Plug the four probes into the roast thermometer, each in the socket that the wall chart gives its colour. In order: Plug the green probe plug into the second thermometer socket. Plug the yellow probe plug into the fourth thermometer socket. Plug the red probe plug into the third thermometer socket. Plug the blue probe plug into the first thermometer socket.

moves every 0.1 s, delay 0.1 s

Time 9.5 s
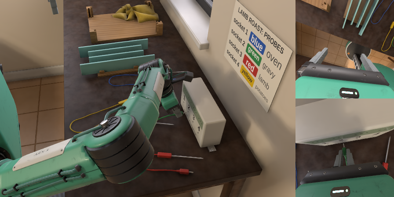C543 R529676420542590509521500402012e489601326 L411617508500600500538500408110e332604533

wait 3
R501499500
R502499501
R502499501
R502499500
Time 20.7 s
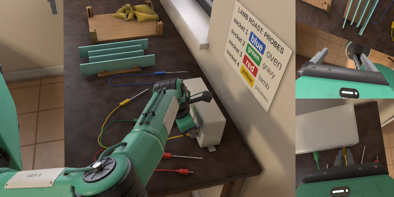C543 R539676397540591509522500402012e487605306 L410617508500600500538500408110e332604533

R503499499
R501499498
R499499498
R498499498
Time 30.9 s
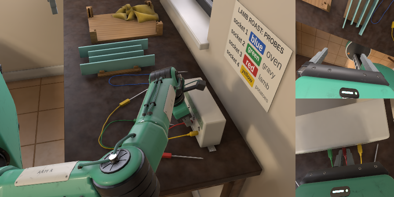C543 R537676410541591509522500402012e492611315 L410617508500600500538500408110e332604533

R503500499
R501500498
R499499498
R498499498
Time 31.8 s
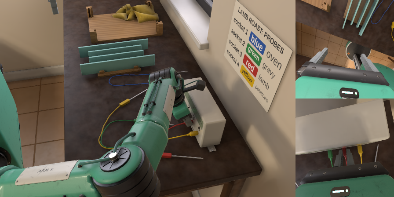C543 R537676410542590509522500402012e492610315 L411617508500600500538500408110e332604533

hold
hold
hold
hold
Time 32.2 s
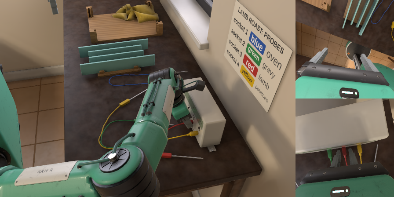C543 R536676409542590509522500402026e491610315 L411617508500600500538500408110e332604533

hold
R497495499
R494489499500500500497
R490484506
R487484516
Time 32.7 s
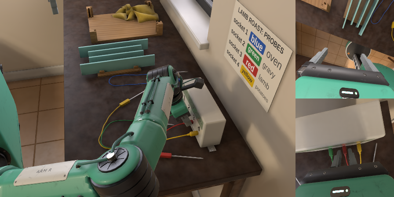C543 R534672410542590509522500402023e491608315 L411617508500600500538500408110e332604533

R487488531500501500500
R489494542e501494544
R490499549500502500500e500496551
R491500550500502500500e499500552
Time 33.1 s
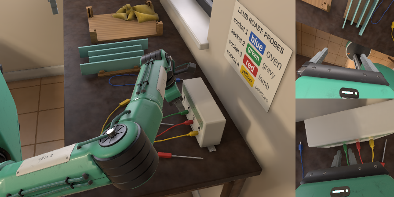C543 R530669424542590508521500402023e491606326 L411617508500600500538500408110e332604533

R491500549500502500500e498504552
R491499548500502500500e495505551
R491500549501502500500e492506552
R492500549501502500500e490509552
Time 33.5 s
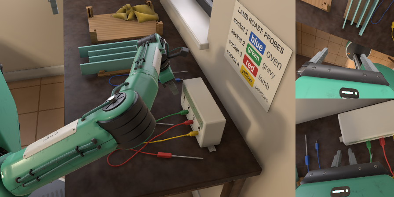C543 R527670446542591506517499402023e490606348 L411617508500600500538500408110e332604533

R492500548501502500500e488511552
R493501546500502500500
R498504542500502499500
R505508534501503499500
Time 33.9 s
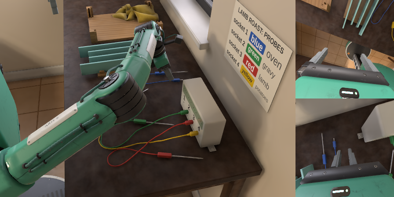C543 R524670467541591505514499401023e485610370 L411617508500600500538500408110e332604533

R513511522
R517512512501501500500
R515510504500501500500
R509505501
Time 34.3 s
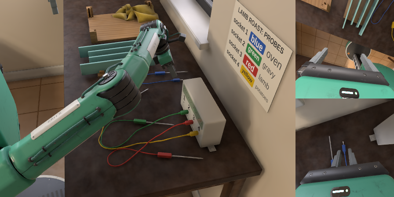C543 R530676476541591504511499401023e482620384 L411617508500600500538500408110e332604533

R503502500
hold
hold
hold
hold
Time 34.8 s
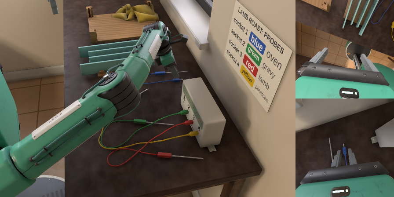C543 R531677476542591504511499401023e481621385 L411617508500600500538500408110e332604533

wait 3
R500502499500501500500
R500506500
R500510500500501500500e498505505
R501513500
R500512499
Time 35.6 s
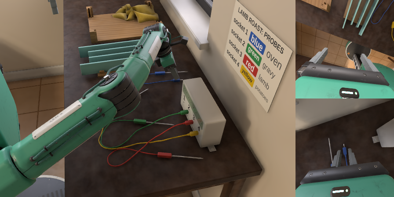C543 R531679477542591503510499400023e481622385 L411617508500600500538500408110e332604533

R499510499501501500500
R499505499
R500502499
R500500498
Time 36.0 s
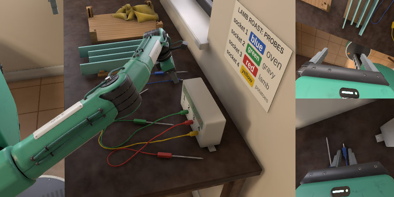C543 R532684477542591503508500400023e482624386 L411617508500600500538500408110e332604533

R499500498
hold
R499499499500500500477
hold
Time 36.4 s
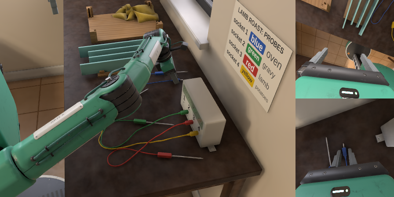C543 R532684477542591504509500400023e482624386 L411617508500600500538500408110e332604533

hold
hold
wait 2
R500494498
R499488497
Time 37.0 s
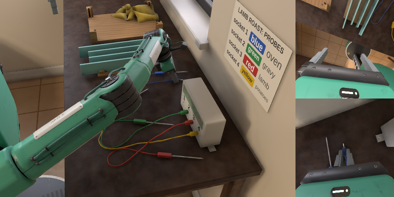C543 R532684477542591503509500400012e482624386 L411617508500600500538500408110e332604533

R498481492500499500500
R496477483500498499500
R492482469500497500500e511477467
R489490457500497500500e514476455
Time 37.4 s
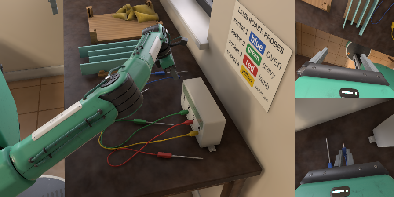C543 R530676470542590504511500401012e484617377 L411617508500600500538500408110e332604533

R488496449500497500500e516480448
R487499446500496501500e514484446
R486500446500496501500e511486446
R487500448499497501500e508490449
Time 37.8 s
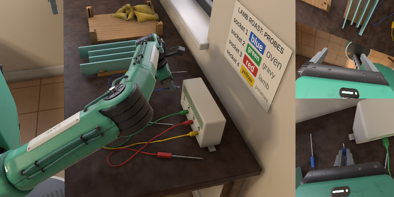C543 R524675449542590507517500401012e490608353 L411617508500600500538500408110e332604533

R490499454499497500500e505493456
R494501461500497500500e503496463
R502502475500498501500
R509502487
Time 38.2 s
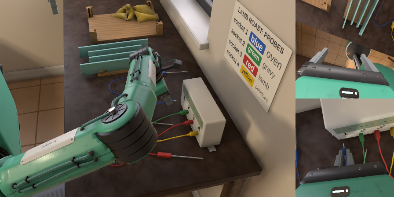C543 R522676434542590509521500402012e491605339 L410617508500600500538500408110e332604533

R510501496499499500500
R507500499
R504499500
R503499500
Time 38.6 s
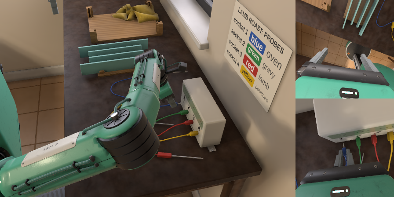C543 R525676432542591509522499402012e492607336 L411617508500600500538500408110e332604533

R502499499
hold
hold
R499499499
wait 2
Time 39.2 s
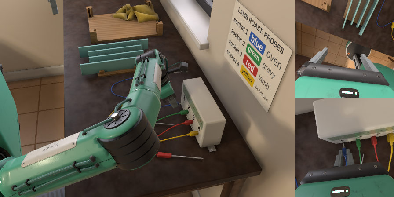C543 R526676432542590509522499402012e492607337 L411617508500600500538500408110e332604533

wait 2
R501499500
R502499501
R503499501
R503499500
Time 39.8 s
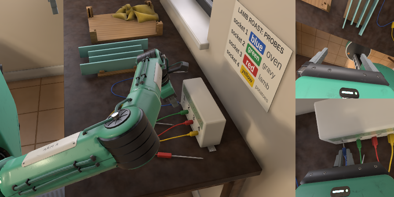C543 R527676433542591509522499402012e492608337 L411617508500600500538500408110e332604533

R503498500
R504498500
R505499500
R506499500
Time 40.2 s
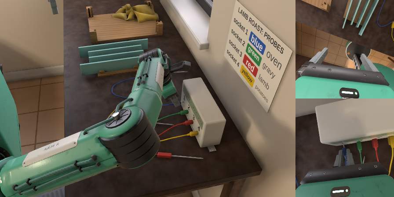C543 R529676433541591508522499402012e492608338 L410617508500600500538500408110e332604533

R507499500
R509500501
R509500501
R510500501
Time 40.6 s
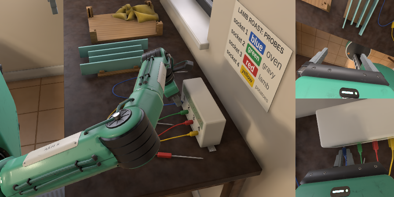C543 R530676434541591508522499402012e493609339 L410617508500600500538500408110e332604533

R510500501
hold
R504500499
R501500499
R500500498
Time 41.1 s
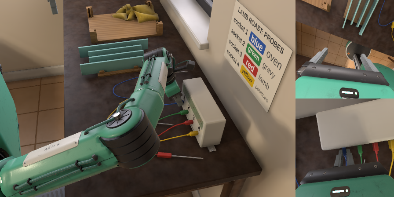C543 R531676434541591508522499402012e493610339 L410617508500600500538500408110e332604533

R499500498501500499500
hold
hold
R499499499
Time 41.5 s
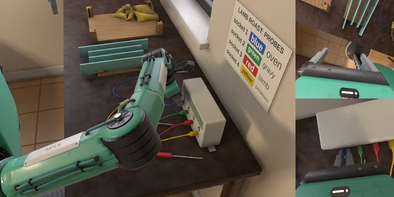C543 R531676434542590509522499402012e493609338 L411617508500600500538500408110e332604533

hold
hold
R499499498500500500514
hold
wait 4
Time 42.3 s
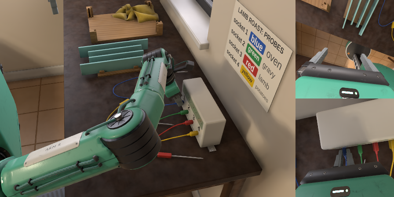C543 R531676434542590509522499402016e493609338 L411617508500600500538500408110e332604533

R499499499
hold
R498496499e498497502
R496491498e497494500
R490480497e495490497
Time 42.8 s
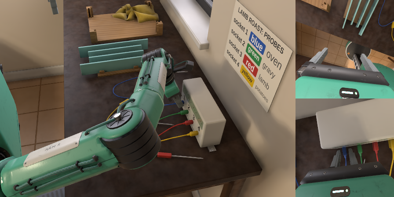C543 R531675434542590509522499402026e492608338 L411617508500600500538500408110e332604533

R483469495e493485494
R476462493500500500540e490480492
R468459492500500500540e488478490
R466462491500500500540e487479490
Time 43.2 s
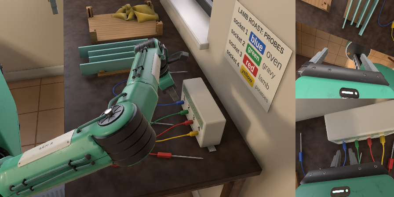C543 R524665432542590509522499402027e489602335 L411617508500600500538500408110e332604533

R468467491500500500521e489482491
R475475493e491486494
R484484495
R491492497500500501500
